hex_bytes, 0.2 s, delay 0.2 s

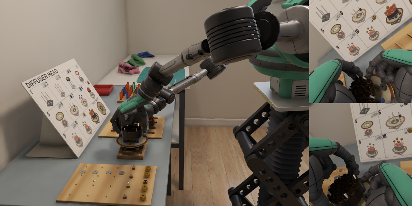R -86 417 843, -8 51 -86, -100 -1 9, 47, tips 16 4 125, 15 88 125, 6 44 74, -10 40 66, -21 39 59. L -88 388 822, 0 100 0, 100 0 -10, 73, tips 15 -3 125, 23 -91 126, 6 -91 125, -10 -40 66, -21 -39 59. Base. Camera 1296, -1 34 94, 100 2 0

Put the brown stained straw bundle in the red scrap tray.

80080080080080080086680080080080080080080080080080080080080080080080080080080080080081B80081B7FD8067BB7FE8007DD802800800800800800800800800800
